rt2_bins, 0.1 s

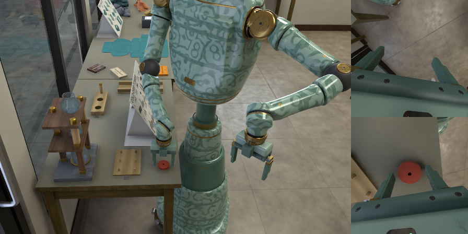R 308 8 26, 0 0 -100, -64 77 0, 70. L 330 421 289, 0 0 -100, 0 100 0, 110. Base. Camera 1099 753 1051, -62 -53 -58, -67 74 3

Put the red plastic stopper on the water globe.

0 128 128 127 128 128 128 92 128 128 128 128 128 128 0 128 128 128
